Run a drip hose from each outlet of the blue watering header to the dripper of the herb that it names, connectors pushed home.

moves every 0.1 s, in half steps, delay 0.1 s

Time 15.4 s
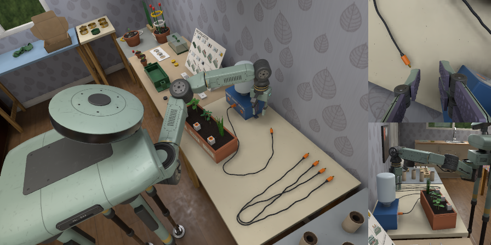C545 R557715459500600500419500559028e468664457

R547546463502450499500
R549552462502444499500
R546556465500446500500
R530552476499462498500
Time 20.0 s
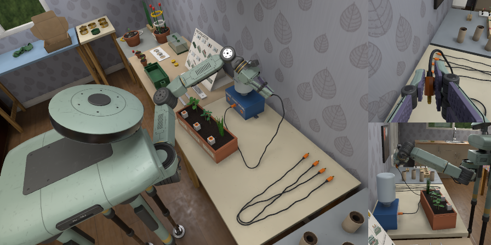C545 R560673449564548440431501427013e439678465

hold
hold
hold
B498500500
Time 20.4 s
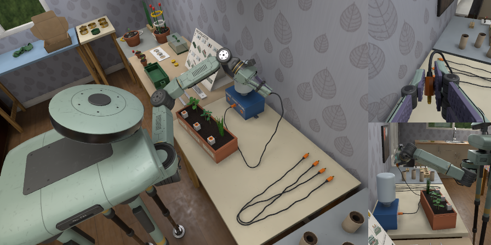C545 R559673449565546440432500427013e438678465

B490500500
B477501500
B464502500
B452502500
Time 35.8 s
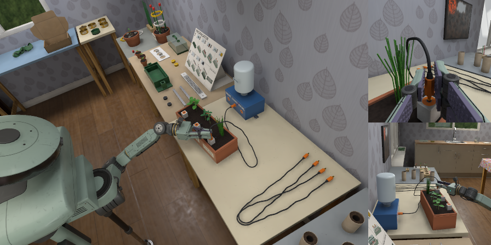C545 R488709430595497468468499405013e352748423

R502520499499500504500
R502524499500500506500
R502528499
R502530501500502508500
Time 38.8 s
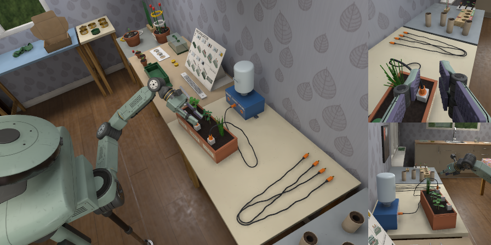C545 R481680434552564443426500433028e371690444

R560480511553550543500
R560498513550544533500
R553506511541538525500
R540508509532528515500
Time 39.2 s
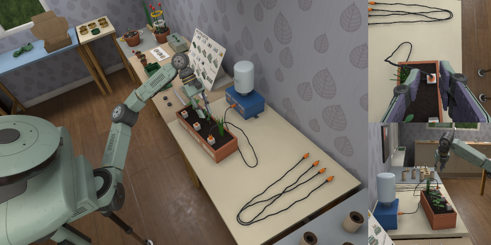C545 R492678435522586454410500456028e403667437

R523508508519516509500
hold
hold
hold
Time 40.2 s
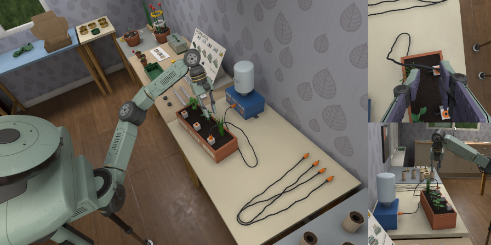C545 R495678436516590460407500463028e411665433

B518475500
B521471500
B524466500
B527463499
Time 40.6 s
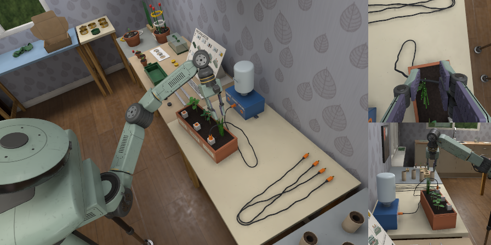C545 R507679429516591460407500463028e424665426

B529460499
B531457499
B531457500
B531458500
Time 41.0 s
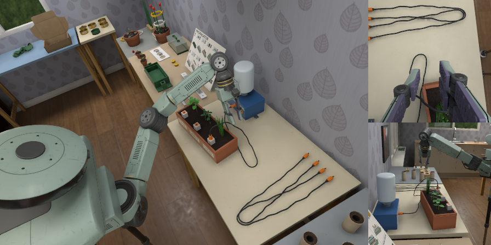C545 R526679417515591460407500463028e442665415

B530458500
B530459500
B527462499
B524467499
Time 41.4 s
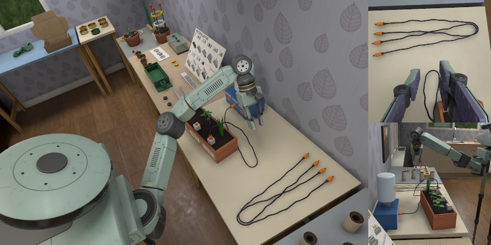C545 R544679406515591461407499463028e461665404

B521471500
B518476500
B514481500
B509487500
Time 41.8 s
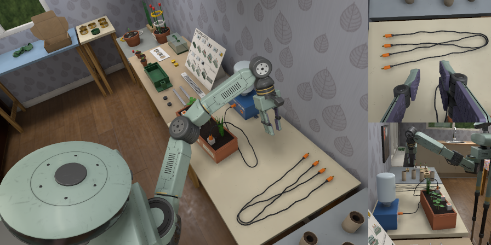C545 R557679399515591461407499463028e472665397

hold
hold
hold
hold
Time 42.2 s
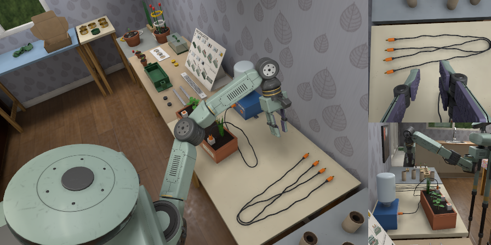C545 R558679398515591460407500463028e473665396

hold
hold
hold
R516520504
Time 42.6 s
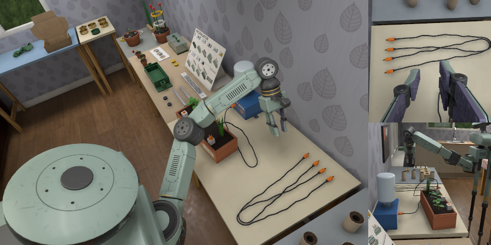C545 R559679398515591460407500463028e473665396

R533544507502500501500
R552572512512504505500
R558582514523514508500
R557580514531536507500
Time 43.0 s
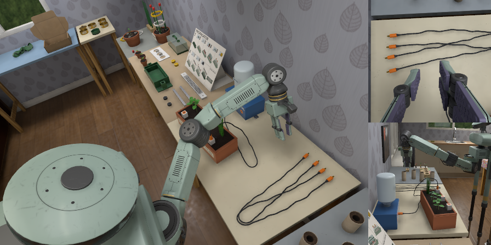C545 R568691400511594467406500467028e481668395

R550572514535560506500
R544564514534574502500
R543560512533580498500
R541556513527582494500
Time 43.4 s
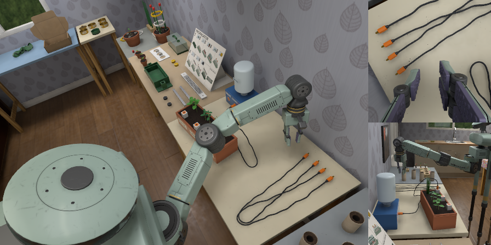C545 R577705402498599488401500514028e495671388

R541556513523584493500
R543560512515584493500
R545562509508580493500
R547568509503566497500
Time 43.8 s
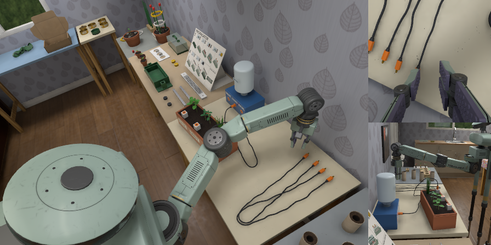C545 R586717405500600499426500568028e501676386

R545572509502546499500
R533566507500524500500
R518554505
R507528504501502498500
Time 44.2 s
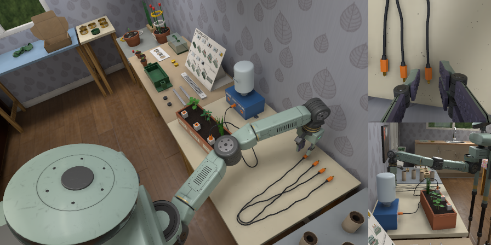C545 R593731406499600500443500582028e508683382

hold
hold
hold
R500500500
R500504500500498500500
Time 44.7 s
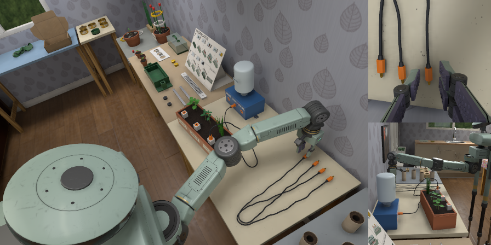C545 R594732406500600500443500582028e507684382

R504526501500494500500
R507548502498492501500
R506554500498494501500
R502544501
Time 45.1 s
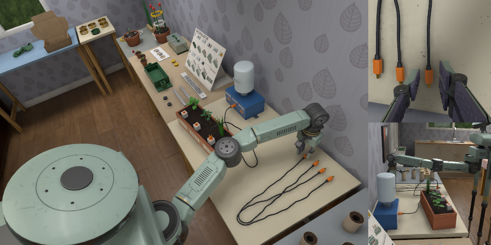C545 R595738406500600499440500580028e508687382

R500530500
R500520500
R500510500
R500504500
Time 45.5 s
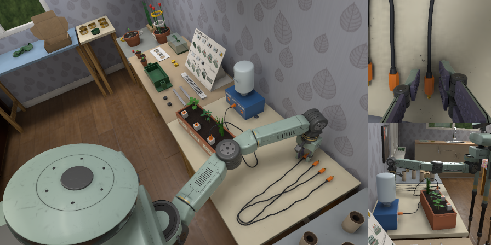C545 R595744406500600500440500580028e508690383

hold
R500500500500500500472
hold
hold
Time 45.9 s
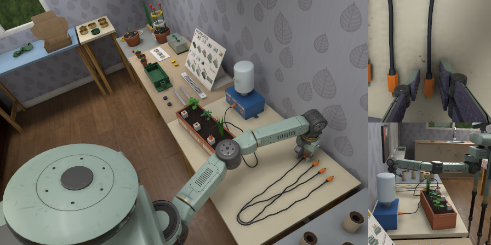C545 R595745406500600500440500580022e508690383

hold
hold
hold
hold
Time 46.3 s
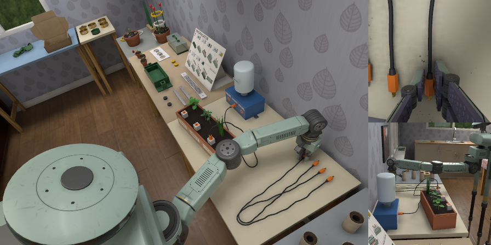C545 R595745406500600500440500580013e508690383

hold
hold
hold
R500470500
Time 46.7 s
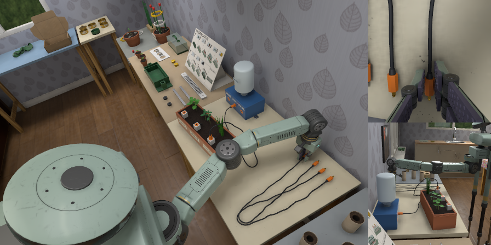C545 R595744406500600500440500580013e508690383

R496440501500494500500
R478414509500480500500
R451406519500464500500
R428410530500452500500
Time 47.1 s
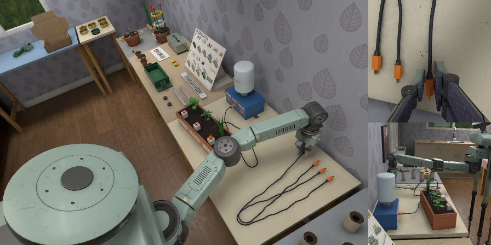C545 R590729408500600500430500571013e504682385

R412422535500446500500
R406432535499438502500
R406434535499434502500
R407438537496432501500
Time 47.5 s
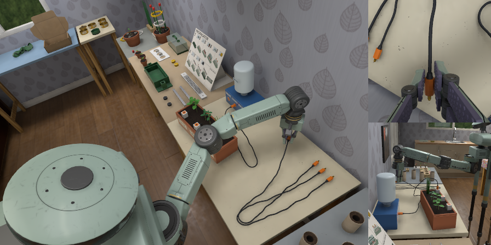C545 R572714416500600501407500536013e486674394

R405438537496430501500
R407440537486428502500
R411444531475430499500
R414448532467430493500
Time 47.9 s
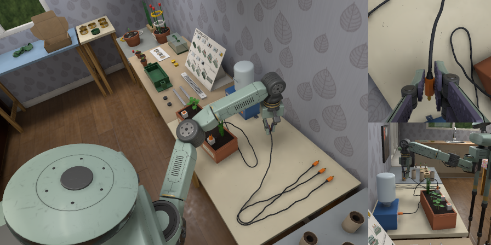C545 R553701423502600492401501486013e471668398

R412448533461430489500
R412450533457434482500
R414454532457438475500
R412456535457438469500
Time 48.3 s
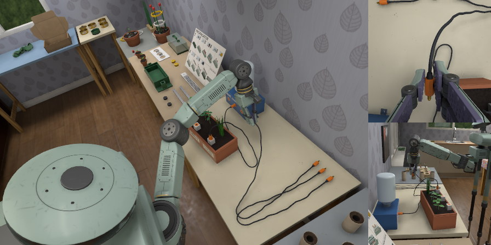C545 R533690431527591468422501437013e452670402

R410456535460440464500
R411460537464446457500
R409464538467448452500
R403468540470452449500e359582470
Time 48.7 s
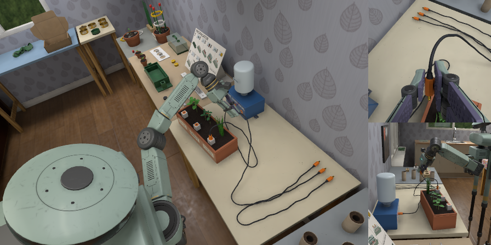C545 R517683437561571465449501414013e423682402

R400472541473458445500e376590462
R394478543477472444500
R390488544479488444500
R387500547482496447500
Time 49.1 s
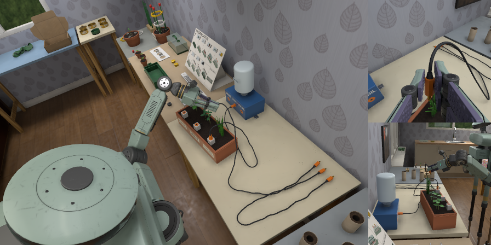C545 R495678446589535471470500405013e403701395

R387514547485500450500
R399538539487500458500
R414566534490500467500
R448592522494502481500
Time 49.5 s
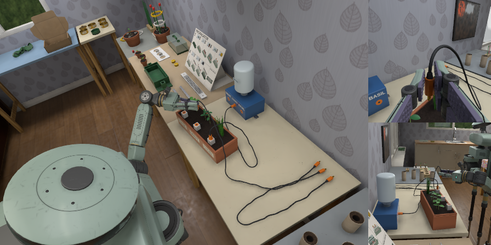C545 R473685455596503471471500404013e400718391

R481602508
R502592499
R502570499e501526489
R502538499
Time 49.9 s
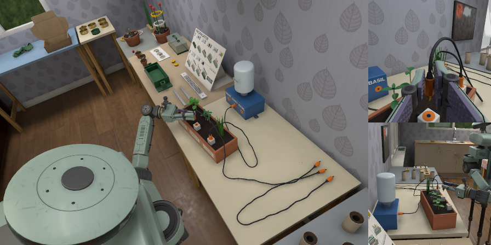C545 R471703456595499470470500405013e402728388

hold
hold
hold
hold
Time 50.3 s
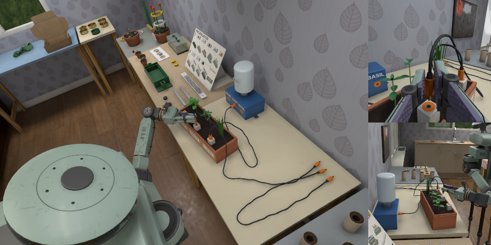C545 R471704456595500470470500405013e402728388

R500504500
R502512501498500499500
R504518501
R504520501
R500520500
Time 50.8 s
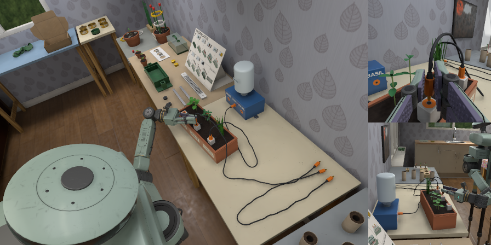C545 R471708456595499470470499405013e402730388

R500520500499500502500
R500522500
R501526502497500505500
R502530501498500507500
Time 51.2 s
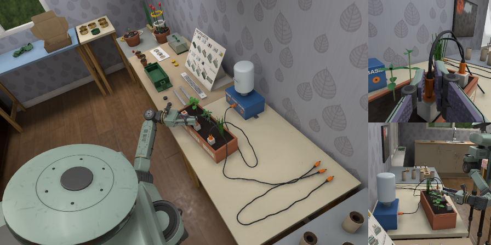C545 R471710456595498470470499405013e403731387

R502534501
R502536501498500509500
R502538501496500507500
R503532503
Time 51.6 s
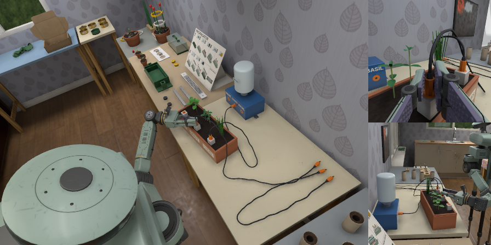C545 R471711456596498470470498405013e403732387

hold
hold
R502532501
R502526501500500506500
R502516501501500504500
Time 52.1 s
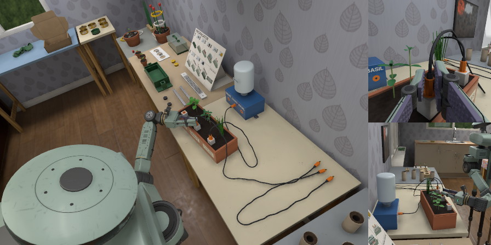C545 R471711456596498471471498404013e403732387

R501506502501500502500
R501500502
R501496502500500500515
hold
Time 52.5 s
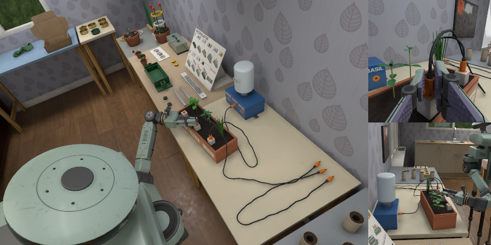C545 R471711456595498470470498405013e403732387

R500496500502500499500
hold
R500500500
hold
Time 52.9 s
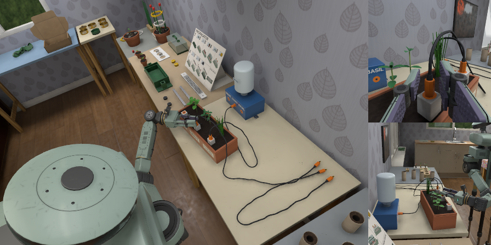C545 R471711456595498470470499405028e403732387

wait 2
R475492508
R450478515501502502500
R444440517503508510500
R461408510507516517500
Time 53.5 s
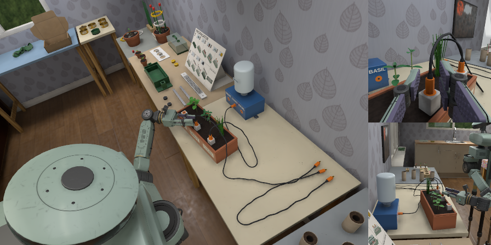C545 R465708458595499469469499405028e402724390

R493392485512524526500
R524402461516530533500
R552426436520536540500
R565456420525538541500e514426512
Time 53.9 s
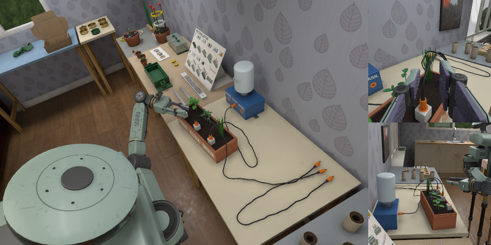C545 R465687454586521454453500412028e408702398

R571480412529540539500e502426499
R572492407533542540500e504418499
R573500409537544539500e517422501
R575502417538544535500e530420501
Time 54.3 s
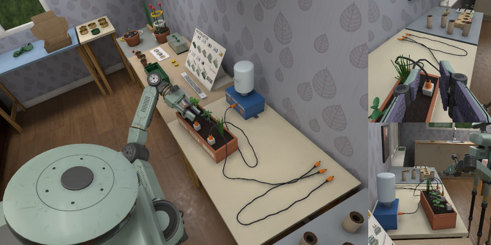C545 R479683435560554441429500429028e409686398

R583504421541546532500e539402497
R587504430544546528500e555388494
R593502441547548523500e570404496
R599502449548550519500e586428501
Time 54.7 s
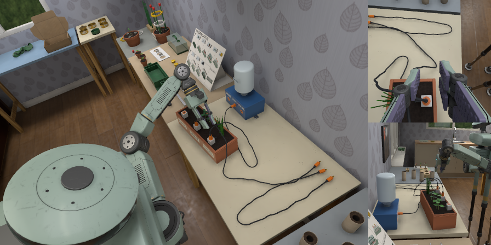C545 R499683418521584451408500461028e421666397

R603502460546548513500
R605502468545548509500
R612502477545550505500
R614502484542550500500
